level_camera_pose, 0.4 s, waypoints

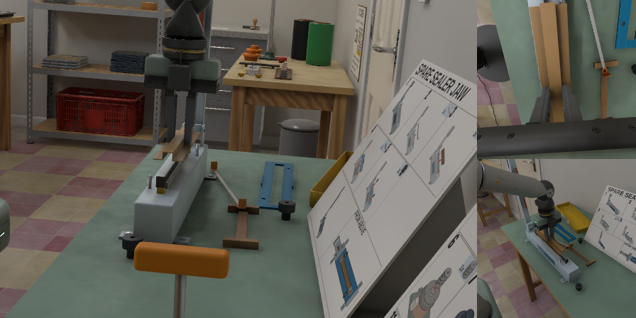R -75 241 1139, 0 100 0, 100 0 -8, 15. Base. Camera 360, 2 23 97, 100 -7 0
R481560535500600500600500492015 B500500500

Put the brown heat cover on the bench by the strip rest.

R492560524500600500600500492011
